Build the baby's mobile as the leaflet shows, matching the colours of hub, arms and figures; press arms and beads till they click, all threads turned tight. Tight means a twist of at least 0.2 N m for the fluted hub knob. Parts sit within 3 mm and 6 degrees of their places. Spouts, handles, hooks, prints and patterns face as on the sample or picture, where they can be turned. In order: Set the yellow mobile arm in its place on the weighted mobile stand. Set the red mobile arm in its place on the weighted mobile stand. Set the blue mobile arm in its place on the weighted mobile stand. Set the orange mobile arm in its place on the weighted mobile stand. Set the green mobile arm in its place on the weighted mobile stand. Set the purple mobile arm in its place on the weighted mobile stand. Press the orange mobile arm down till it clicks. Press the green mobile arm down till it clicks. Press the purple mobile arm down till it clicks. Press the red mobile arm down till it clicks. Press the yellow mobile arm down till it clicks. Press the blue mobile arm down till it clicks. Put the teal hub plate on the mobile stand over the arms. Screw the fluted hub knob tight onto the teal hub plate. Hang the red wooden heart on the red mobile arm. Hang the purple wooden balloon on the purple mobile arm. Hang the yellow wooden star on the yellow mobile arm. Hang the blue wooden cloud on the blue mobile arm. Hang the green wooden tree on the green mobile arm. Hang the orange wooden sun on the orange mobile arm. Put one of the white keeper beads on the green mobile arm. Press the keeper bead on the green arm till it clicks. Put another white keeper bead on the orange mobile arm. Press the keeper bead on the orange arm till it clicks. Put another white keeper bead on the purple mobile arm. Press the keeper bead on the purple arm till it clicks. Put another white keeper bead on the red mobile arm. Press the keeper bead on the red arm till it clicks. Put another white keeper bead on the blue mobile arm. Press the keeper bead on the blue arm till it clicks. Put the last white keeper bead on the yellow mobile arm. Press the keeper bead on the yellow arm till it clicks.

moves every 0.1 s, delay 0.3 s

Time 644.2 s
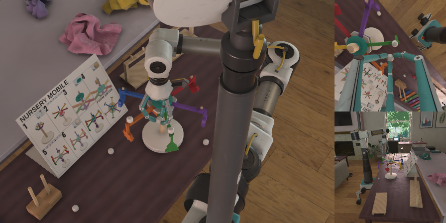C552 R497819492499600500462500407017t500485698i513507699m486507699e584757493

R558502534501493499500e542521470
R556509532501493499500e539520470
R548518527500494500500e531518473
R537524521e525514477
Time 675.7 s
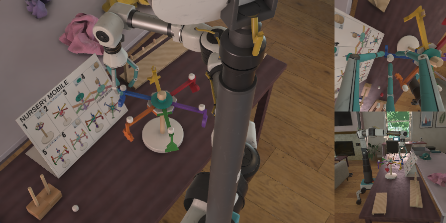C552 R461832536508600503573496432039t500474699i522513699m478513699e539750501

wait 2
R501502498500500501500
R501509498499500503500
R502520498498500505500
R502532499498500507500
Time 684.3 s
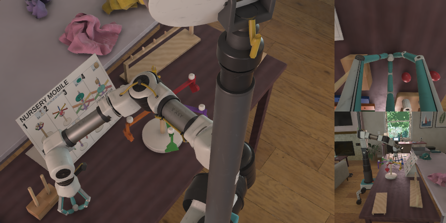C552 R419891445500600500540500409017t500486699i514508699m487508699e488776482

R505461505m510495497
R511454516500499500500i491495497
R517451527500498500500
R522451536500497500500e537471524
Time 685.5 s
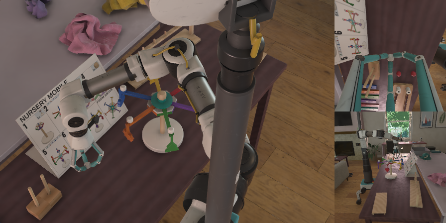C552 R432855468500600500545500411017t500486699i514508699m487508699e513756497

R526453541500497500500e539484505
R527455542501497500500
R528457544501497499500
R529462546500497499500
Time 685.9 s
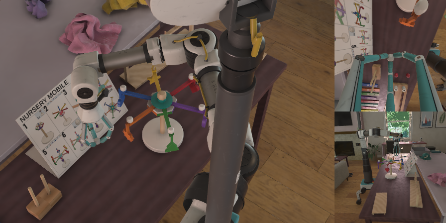C552 R442837484500600500548500412017t500486699i514508699m487508699e527751500

R530466549500497499500
R532473552500497500500
R534478553501497500500
R535485555501497500500e527501499
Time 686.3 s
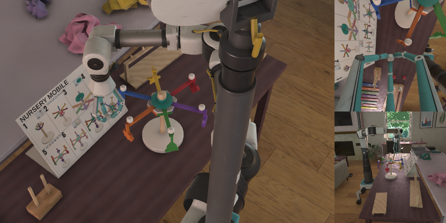C552 R452823499500600500552500414017t500486699i514508699m487508699e540746501

R535490556e522501499
R535494556501497499500i489496497m511494496e518503499
R535497556e515505499
R535498556501497500500e513505499
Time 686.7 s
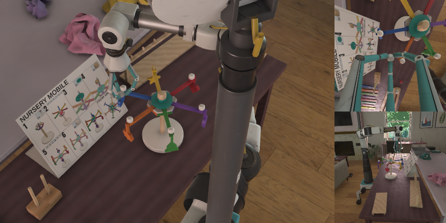C552 R463816518499600500555500416017t500486699i514508699m487508699e550747501

R535498556500497500500e509503499
R536498556501497500500e504501500
R535500554501497500500
R530507547
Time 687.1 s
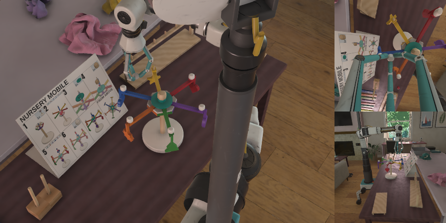C552 R475816538500600500557500418017t500486699i514508699m487508699e556748500

R523514536
R514518522501499500500
R507517510
R503511502
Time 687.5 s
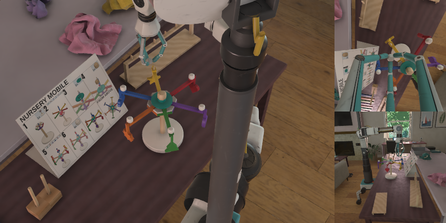C552 R487817556500600499560500420017t500486699i514508699m487508699e558748500

hold
R500501498
hold
hold
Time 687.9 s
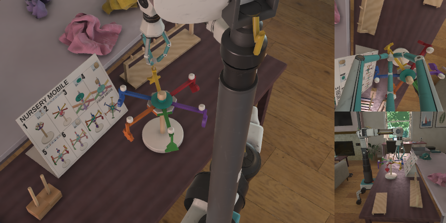C552 R489823560500600500560500420017t500486699i514508699m487508699e557750500

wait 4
R501498497
Rt501505499i489495496m512495496
hold
hold
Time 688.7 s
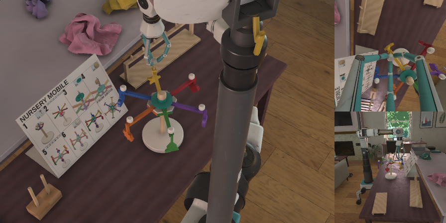C552 R489823560500600500560500420017t500486699i514508699m487508699e557750500

R500498498
hold
R500499498
R500506498
R500513498
R500517499500500499500
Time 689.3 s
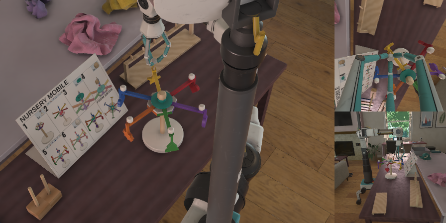C552 R489823560500600500560500420017t500486699i514508699m487508699e557750500

R501517499
R501515498
R501512498
R501507498
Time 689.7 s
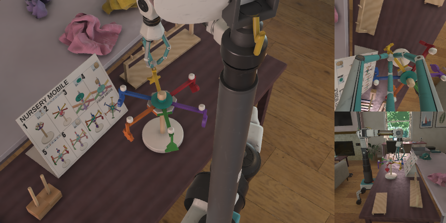C552 R489827560500600500560500420017t500486699i514508699m487508699e557751500

hold
hold
Rt501506498i490496497m512496496
hold
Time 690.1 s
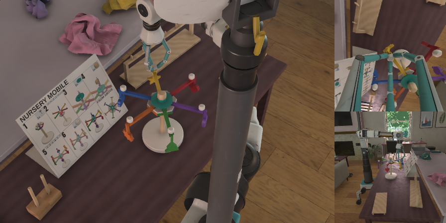C552 R489831560501600500560500420017t500486699i514508699m487508699e557753501

hold
Rt500503499i495498498m506498498
Rt500499500i499500500m500499500
Rt500499500i501500500m499500500
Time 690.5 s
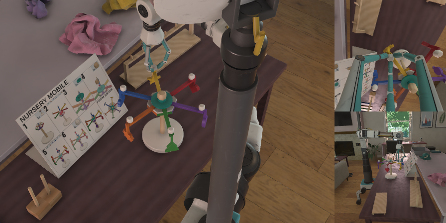C552 R489832560500600500560500420017t500486699i514508699m487508699e557753501

Rt500498500i501501500m498501500
Rt500498500i502501500
Rt500497500i502502500m498502500
Rt500491500i507504500m493504500
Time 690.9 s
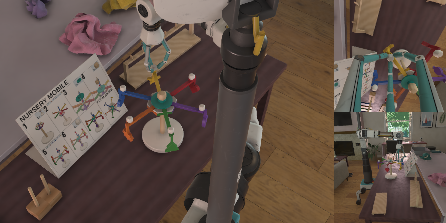C552 R489832560501600500560500420019t500484699i515508699m486508699e557753501

Rt500487500i512507500m488506500
Rt500483500i515509500m485508500
Rt500483500i516509500m485509500
Rt500487500m489507500
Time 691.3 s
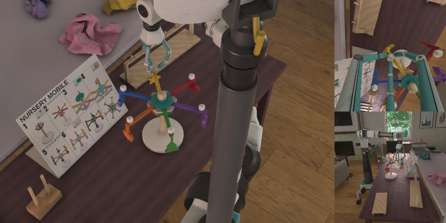C552 R489832560501600500560500420028t500480699i518510699m483510699e557753501

Rm493504500
hold
hold
R500502498
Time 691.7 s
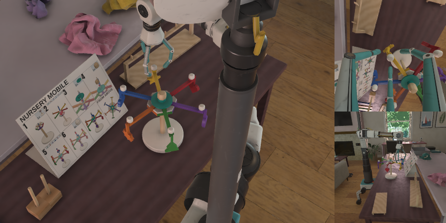C552 R489832560501600500560500420066t500460699i535520699m467519700e557753501

R500509498
R500520498
R501531498
R501543499
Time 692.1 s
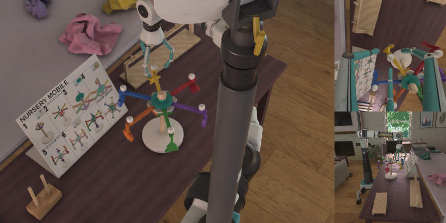C552 R489832560500600500560500420075t500456699i538522699m462522700e557753501

R501553499
R501556498
R501554498e488518500
R500545498
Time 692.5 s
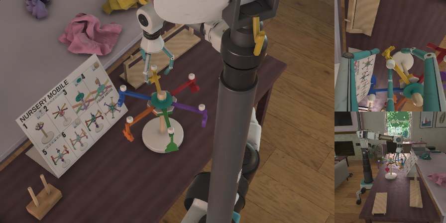C552 R489844560501600500560499420075t500456699i538522699m462522700e556756501

R501535498
R501527497
R501521497
R501517495
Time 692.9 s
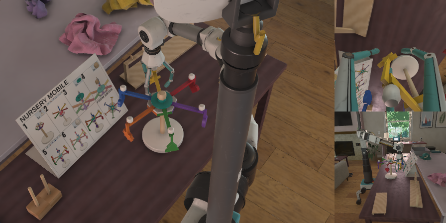C552 R489862560501600500560499420075t500456699i538522699m462522700e552761501

R503517493
R503518493
hold
hold
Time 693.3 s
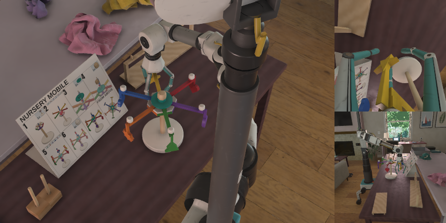C552 R489867560500600500560500420075t500456699i538522699m462522700e550764501

hold
hold
R504510499
R503502502
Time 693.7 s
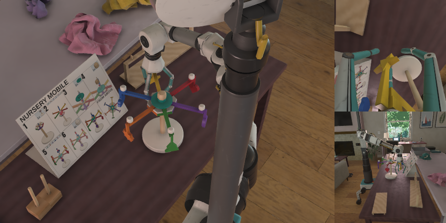C552 R489868559499600497560498420075t500456699i538522699m462522700e549765501

R503490502
R502476501
R501457499
R500440498
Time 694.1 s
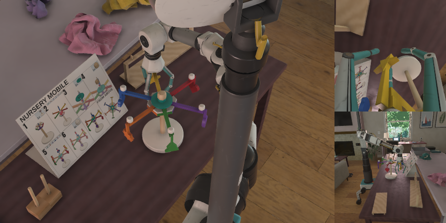C552 R489867559500600498560498420075t500456699i538522699m462522700e549765501

R501431497
R500427497
R500426497e505478500
R501427496e502478498
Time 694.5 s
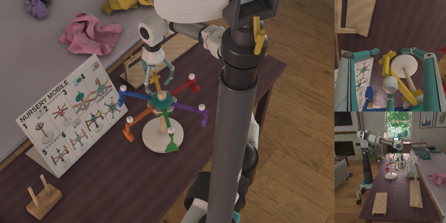C552 R489854560500600500560500420075t500456699i538522699m462522700e553761501

R504429488e507479498
R507434479
R510441472
R511450471
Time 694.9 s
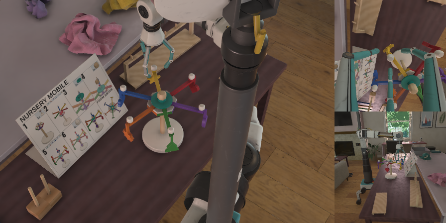C552 R489829560500600500560500420075t500456699i538522699m462522700e557753501

R509462475
R506474482
R503485489
hold
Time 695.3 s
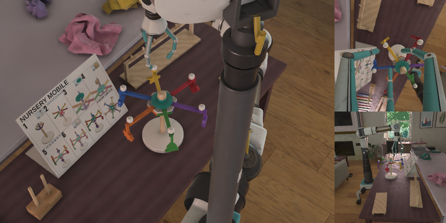C552 R492812553500600501560501420075t500456699i538522699m462522700e564748499

R501497497
hold
hold
hold
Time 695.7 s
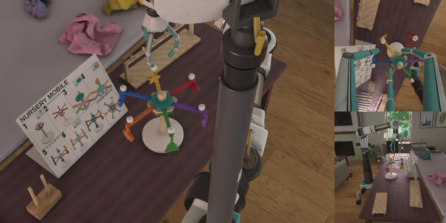C552 R493805548500600500560500420075t500456699i538522699m462522700e566747498

hold
hold
hold
hold
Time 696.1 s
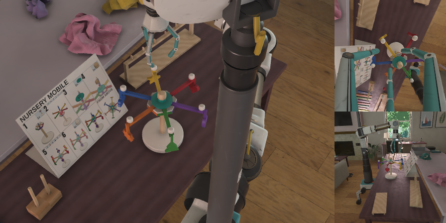C552 R493805548500600500560500420075t500456699i538522699m462522700e566747498

hold
hold
hold
hold
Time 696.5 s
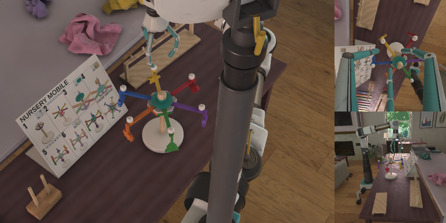C552 R493805548501600500560500420075t500456699i538522699m462522700e566747498

done
